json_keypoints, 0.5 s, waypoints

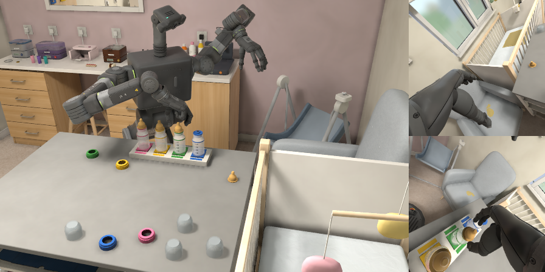R 420 -70 170, 0 -1 -100, 25 97 -1, 50, tips 15 14 124, 24 79 126, 6 79 125, -10 40 61, -22 40 55. L 401 288 346, 17 4 -98, -96 -20 -17, 96, tips 15 12 123, 21 -106 124, 4 -106 125, -13 -107 122, -28 -104 102. Base. Camera 1711 -570 848, -79 38 -47, 44 90 -2
{"right": {"points": [419.7, -68.8, 290.0, 411.0, -103.2, 170.2, 428.7, -35.9, 169.8], "thumb": [15.0, 14.2, 124.5], "index": [24.4, 79.0, 125.8], "middle": [6.4, 78.5, 125.5], "ring": [-10.3, 40.1, 61.4], "little": [-22.0, 40.3, 54.9]}, "left": {"points": [380.5, 283.9, 464.3, 345.1, 276.4, 336.1, 456.8, 300.0, 356.3], "thumb": [15.0, 12.0, 123.1], "index": [21.1, -105.6, 124.2], "middle": [4.0, -106.2, 125.3], "ring": [-12.6, -106.9, 121.5], "little": [-28.2, -104.4, 102.2]}, "base": [0.0, 0.0, 0.000]}

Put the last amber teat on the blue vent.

{"right": {"points": [470.3, -128.4, 293.3, 461.6, -163.0, 173.3, 478.9, -94.0, 173.2], "thumb": [15.1, 14.0, 124.5], "index": [24.4, 79.9, 125.7], "middle": [6.4, 79.2, 125.4], "ring": [-10.3, 40.0, 64.7], "little": [-20.9, 39.5, 58.4]}, "left": {"points": [380.6, 284.8, 464.3, 345.0, 276.4, 336.2, 456.8, 300.1, 356.1]}, "base": [0.0, 0.1, 0.000]}
